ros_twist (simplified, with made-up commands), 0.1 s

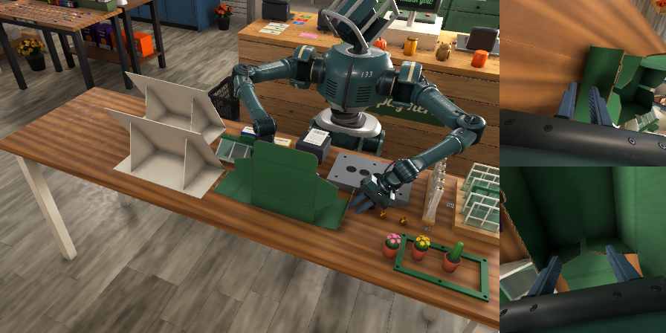R 553 -185 88, 0 1 -100, 100 -2 0, 71. L 563 155 66, 17 -56 -81, 0 -82 57, 21. Base. Camera 1542 201 960, -72 -32 -62, -41 91 0

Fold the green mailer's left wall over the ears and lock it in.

right_twist: {linear: {x: 0.000, y: 0.000, z: 0.000}, angular: {x: 0.00, y: 0.00, z: 0.00}}
right_gripper: {position: 0.072}
left_twist: {linear: {x: 0.001, y: -0.030, z: 0.047}, angular: {x: 0.00, y: 0.00, z: 0.00}}
left_gripper: {position: 0.042}
cmd_vel: {linear: {x: 0.000, y: 0.000}, angular: {z: 0.00}}
